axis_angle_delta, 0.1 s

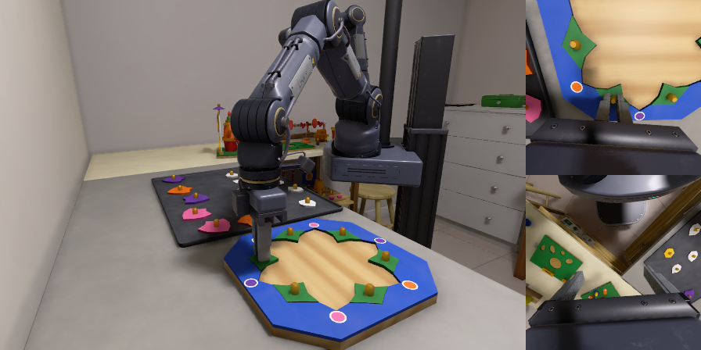R 342 -90 281, 0 0 -100, 0 100 0, 110. L 203 738 35, 0 0 -100, -61 79 0, 11. Base. Camera 56 1183 304, 29 -92 -27, -95 -30 -2

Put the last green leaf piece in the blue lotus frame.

right position: 0.0 0.0 0.0; rotation: 0.74 -0.67 0.02 0.1
left position: 0.1 0.1 0.0; rotation: -0.80 0.59 0.06 0.1; gripper: 2.8
base: 0.0 0.0 0.0
